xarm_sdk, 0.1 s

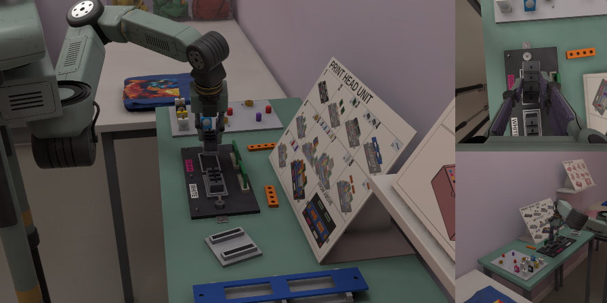R 565 73 93, 11 33 -94, 95 -32 0, 29. Base. Camera 182 -994 644, 33 82 -47, 93 -38 -1
arm.set_servo_cartesian([565.2, 72.9, 93.1, 179.7, -20.5, 71.7])
arm.set_gripper_position(207)
base.move(0.0, 0.0, 0.0)

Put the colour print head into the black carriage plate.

arm.set_servo_cartesian([556.4, 59.1, 74.7, 180.1, -19.9, 76.5])
arm.set_gripper_position(143)
base.move(-0.2, 0.1, 0.0)
